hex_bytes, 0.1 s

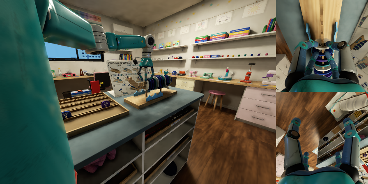R 353 -91 -64, 0 100 0, -62 0 78, 126, tips 0 -73 123, 72 0 123, 0 72 123, -72 0 123. L 51 97 600, 0 100 2, -99 0 10, 30, tips 0 23 123, 22 0 123, 0 -21 122, -19 0 122. Base. Head 52 17. Camera 1088, 0 30 95, 100 0 0

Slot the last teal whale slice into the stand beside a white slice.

80080080080080080000080080080080080080080080080080080080080280B77A800800800B628008008008008008008008008007E6800809800800800800800
